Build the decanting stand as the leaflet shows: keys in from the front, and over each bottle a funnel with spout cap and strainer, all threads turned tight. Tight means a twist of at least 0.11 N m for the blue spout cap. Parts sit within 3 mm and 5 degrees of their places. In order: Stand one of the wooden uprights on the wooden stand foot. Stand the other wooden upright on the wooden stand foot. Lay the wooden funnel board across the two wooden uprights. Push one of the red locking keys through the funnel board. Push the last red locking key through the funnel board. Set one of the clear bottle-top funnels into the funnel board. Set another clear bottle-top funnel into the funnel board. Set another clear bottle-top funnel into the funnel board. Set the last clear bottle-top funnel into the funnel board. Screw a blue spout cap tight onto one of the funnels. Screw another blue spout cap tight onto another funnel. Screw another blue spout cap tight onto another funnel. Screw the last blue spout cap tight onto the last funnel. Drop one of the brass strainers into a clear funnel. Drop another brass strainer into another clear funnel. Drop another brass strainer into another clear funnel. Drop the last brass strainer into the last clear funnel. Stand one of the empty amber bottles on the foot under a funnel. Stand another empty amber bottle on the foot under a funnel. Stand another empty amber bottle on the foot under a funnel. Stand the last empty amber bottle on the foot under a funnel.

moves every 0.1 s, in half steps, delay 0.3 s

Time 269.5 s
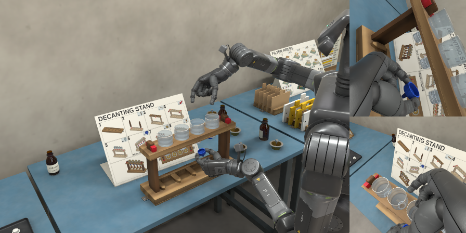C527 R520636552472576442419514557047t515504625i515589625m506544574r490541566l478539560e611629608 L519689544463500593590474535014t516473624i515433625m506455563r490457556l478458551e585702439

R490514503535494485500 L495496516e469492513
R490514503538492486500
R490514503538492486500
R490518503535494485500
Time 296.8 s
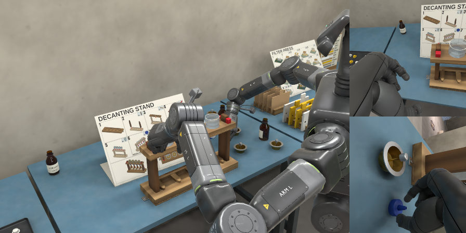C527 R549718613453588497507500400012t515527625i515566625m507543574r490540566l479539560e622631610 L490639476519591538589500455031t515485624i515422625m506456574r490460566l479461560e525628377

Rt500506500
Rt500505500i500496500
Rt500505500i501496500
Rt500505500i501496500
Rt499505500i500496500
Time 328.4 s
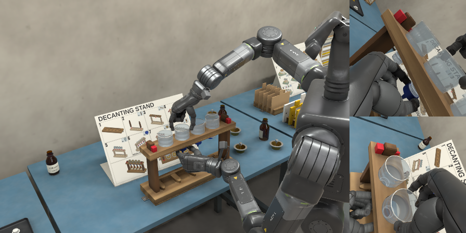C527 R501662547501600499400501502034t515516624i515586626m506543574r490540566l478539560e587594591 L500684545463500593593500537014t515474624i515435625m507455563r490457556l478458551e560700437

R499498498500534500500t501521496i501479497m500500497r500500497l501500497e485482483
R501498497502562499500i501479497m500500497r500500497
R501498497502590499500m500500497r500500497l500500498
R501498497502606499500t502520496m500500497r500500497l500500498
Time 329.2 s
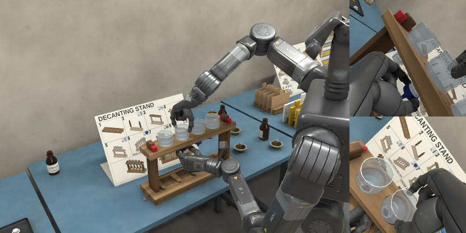C527 R501662547501600499425501566029t515518624i515581625m506543567r490540559l479539554e578588582 L500684545463500593593500537014t515474624i515435625m507455563r490457556l478458551e560700437

R502498499502612499500
R503498501502612499500i502481497m500501498r500501499l500501499 L501496497
R503498501502610499500
R504498503502612499500 Lt501480494i503518494
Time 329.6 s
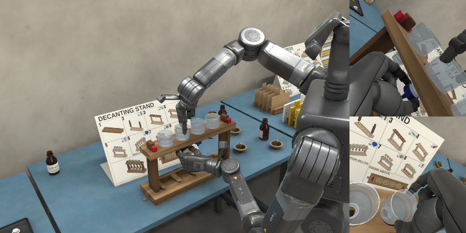C527 R501662547500600499493501600030t514517624i515580625m506543564r490541557l478541552e565588567 L500684545463500593593500537014t515474624i515435625m507455563r490457556l478458551e560700437

R505498502502612499500i501482497m500501500r499502499
R505500502501610497500e472530453
R505500502501610497500e477510445
R504498500503610496500e480508443
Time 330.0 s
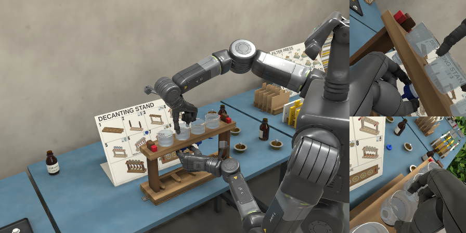C527 R501661547500600499566501575030t514517624i516580625m506544563r490542556l478541551e555596557 L500683545463500593593500537014t514475624i515435625m507455563r490457556l478458551e560700437

R502498499502610499500e486514462 Le492498497
R502498499500610500500 Lt504478494
R502498499500610500500e513520558
R504500503499612498500e528516591 L500498500
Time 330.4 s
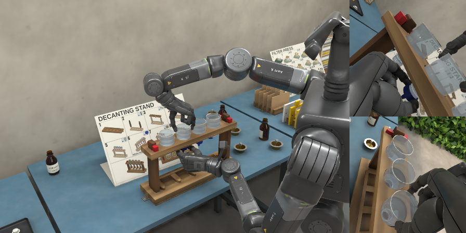C527 R501662546500600500600500507031t514517624i515580625m506545563r490543556l478541551e551600546 L500684545463500593593500537015t513475624i515436625m507455563r490457556l478458551e560700437

R504500503497614499500t504521496e550504614
R504498500497612499500e562500619
R504496498498612501500
R501498497498594501500
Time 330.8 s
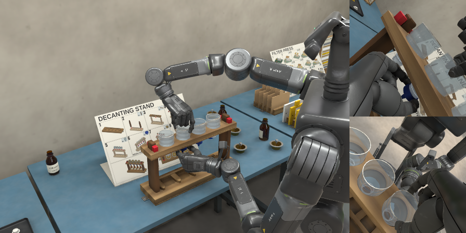C527 R501662547500600501576500435031t513517624i515580625m506545563r490543556l478541551e553603554 L500684545463500593593500537015t514475624i515436625m507455563r490457556l478458551e559700436

R501496497496568502500
R498498496496550502500 L501498497
R499498498498544501500
R501498497500532500500 Lt505478494
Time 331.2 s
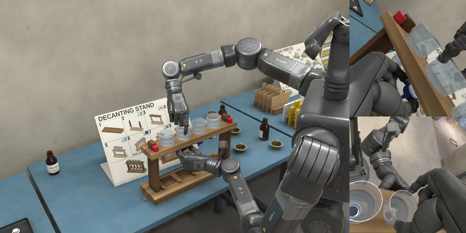C527 R501662547501600501516500401031t514517624i515580625m506545563r490543556l478541551e566600575 L500683545463500593593500537015t514475624i515436625m507455563r490457556l478458551e559700436

R502496499499516503500t505522496
hold
R501498497
hold
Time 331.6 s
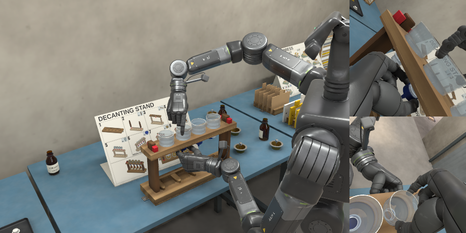C527 R501662546501600500490500400031t513517624i515580625m506545563r490543556l478541551e572597581 L500683545463500593593500537014t514474624i515435625m507455563r490457556l478458551e559700436

R501498497
R501498497500504500500
R501498497500512500500
R502498499500520500500t507521496
R504498498500524500500
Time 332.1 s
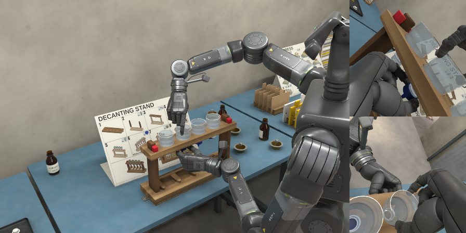C527 R501662546500600499490499401030t513517624i515580625m506545563r490543556l478541551e573596582 L500683545463500593593500537014t514474624i515435625m507455563r490457556l478458551e559700436

R503498496500524500500
R501498497500516500500
hold
R501498497
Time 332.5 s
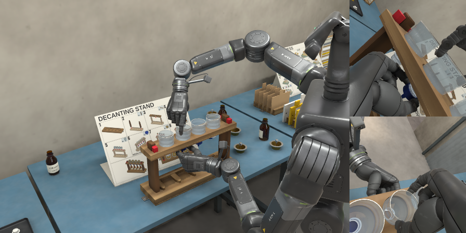C527 R501662547500600500478500402030t514517624i515581625m506545563r490543556l478541551e576595583 L500683545463500593593500537014t514474624i515434625m507455563r490457556l478458551e559700436

Lt506480494
R503498496500504500500
R503498496500512500500
R501498497500518500500
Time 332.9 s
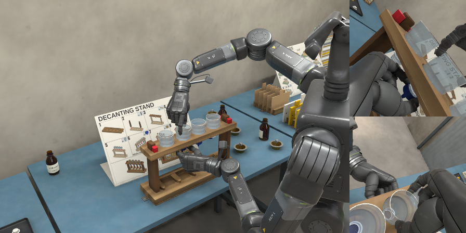C527 R500662547500600499472500404030t514517624i516581625m506545563r490543556l478541551e577594584 L500683545463500593593500537014t514474624i515434625m507455563r490457556l478458551e559700436

R502498499500514500500
hold
hold
R501498497
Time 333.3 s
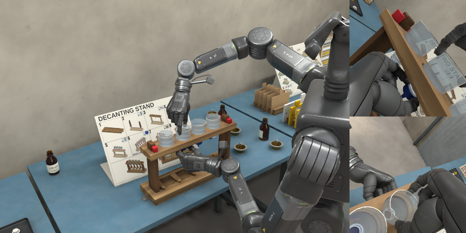C527 R501662546500600499465500406030t514517624i516581625m506545563r490543556l478541551e578593584 L500683545463500593593500537014t515473624i515434625m507455563r490457556l478458551e559700436

Rt506515498i500487499
Rt502504500i500496500
Rt500499500i500501500
Rt500499500i500501500
Rt501498500i500501500
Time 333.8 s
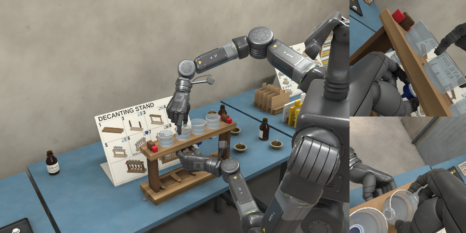C527 R500662547500600499464500407030t514518624i515581625m506545563r490543556l478541551e578592584 L500683545463500593593500537014t515473624i515434625m507455563r490457556l478458551e559700436

Rt501498500i500501500
Rt501492500i500504500m500499502r500499502l500500502
Rt501492500i500506500m500499505r500498504 Lt502480494
Rt501493500i500506500m500500506r501497505l501498505
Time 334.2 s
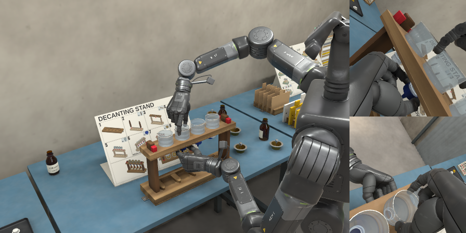C527 R501662546500600499464499407035t513515624i515585625m506545563r490543556l478541551e579592584 L500683545463500593593500537014t516474624i515434625m507455563r490457556l478458551e559700436

Rt501497500i500502500m500500506r500499506l500499503
R501494497i500498500m500500506r500500504l501497504
R501482497i500496500m500499505r500501503l501499503
R501468497r500500502
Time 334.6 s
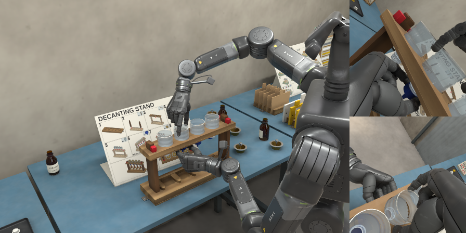C527 R501662547500600499463499407045t514507624i515590625m506544567r490541559l478541554e579592584 L500683545463500593593500537014t517474624i515434625m507455563r490457556l478458551e559700437

R501456497r500500502l500500502
R501456497
R501470497r500499501l500500501 Lt501481495i503519494
hold
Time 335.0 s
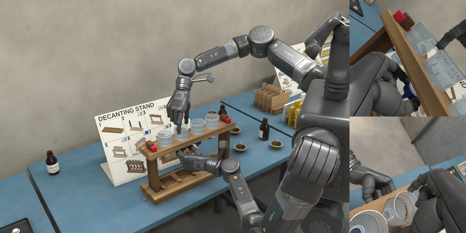C527 R501659547500600499463499407044t515506624i515588625m506544574r490541564l479539558e579591584 L500683545463500593593500537014t517474624i515434625m507455563r490457556l478458551e559700437

hold
hold
hold
R502498495
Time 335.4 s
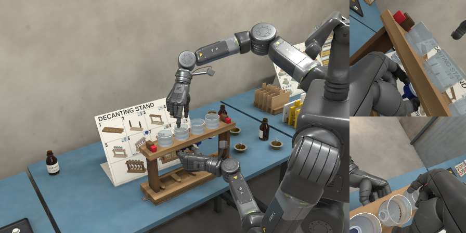C527 R501653547500600499463500407044t515506624i515587625m506543574r490540566l479539559e580589584 L500683545463500593593500537014t517474624i515434625m507455563r490457556l478458551e559700437

Lt500480494
hold
R500498496
hold
